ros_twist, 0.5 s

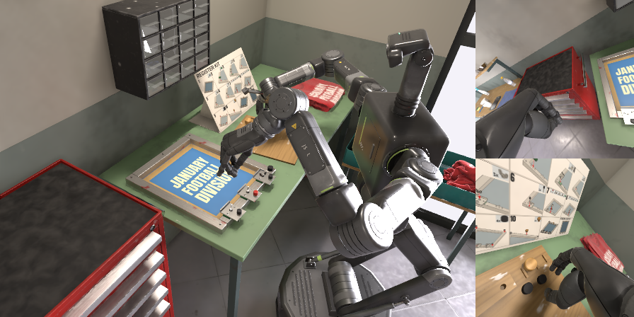R 393 -547 83, 0 1 -100, 5 -100 -1, 33, tips 15 23 124, 24 71 126, 6 70 125, -10 40 66, -21 39 60. L 504 246 401, 0 0 -100, -100 0 0, 0, tips 13 -49 121, 21 -45 123, 5 -50 125, -12 -51 122, -28 -88 110. Base. Camera 515 948 975, -1 -79 -61, -100 -2 5

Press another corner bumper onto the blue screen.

right_twist: {linear: {x: 0.002, y: -0.015, z: -0.032}, angular: {x: 0.00, y: 0.00, z: -0.07}}
right_gripper: {position: 0.033}
right_thumb: {thumb_x: 0.000, thumb_y: 0.000, thumb_z: 0.000}
right_index: {index_x: 0.000, index_y: 0.000, index_z: 0.000}
right_middle: {middle_x: 0.000, middle_y: 0.000, middle_z: 0.000}
right_ring: {ring_x: 0.000, ring_y: 0.000, ring_z: 0.000}
right_little: {little_x: 0.000, little_y: 0.000, little_z: 0.000}
left_twist: {linear: {x: 0.001, y: -0.001, z: 0.000}, angular: {x: 0.00, y: 0.00, z: 0.00}}
left_gripper: {position: 0.001}
left_thumb: {thumb_x: 0.000, thumb_y: 0.000, thumb_z: 0.000}
left_index: {index_x: 0.000, index_y: 0.000, index_z: 0.000}
left_middle: {middle_x: 0.000, middle_y: 0.000, middle_z: 0.000}
left_ring: {ring_x: 0.000, ring_y: 0.000, ring_z: 0.000}
left_little: {little_x: 0.000, little_y: 0.000, little_z: 0.000}
cmd_vel: {linear: {x: 0.000, y: 0.000}, angular: {z: 0.000}}
